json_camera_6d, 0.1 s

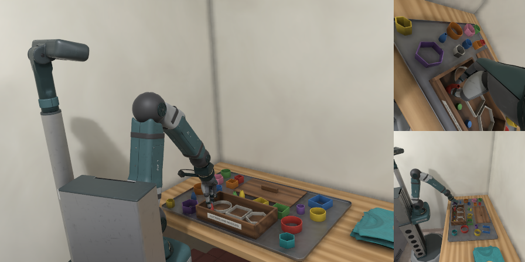R 55 293 1495, 7 99 7, 38 -9 92, 4, tips 15 33 124, 15 61 125, 6 44 66. Camera 780, -8 -95 -29
{"arm": {"position": [0.055, 0.293, 1.495], "rotation": [-0.922, 0.043, 0.385, 0.380, -0.092, 0.920], "gripper": 0.004, "thumb": [0.015, 0.033, 0.124], "index": [0.015, 0.061, 0.125], "middle": [0.006, 0.044, 0.066]}}

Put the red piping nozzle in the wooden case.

{"arm": {"position": [0.055, 0.303, 1.497], "rotation": [-0.922, 0.042, 0.385, 0.380, -0.093, 0.920], "gripper": 0.000, "thumb": [0.015, 0.038, 0.123], "index": [0.016, 0.057, 0.124], "middle": [0.006, 0.044, 0.066]}}
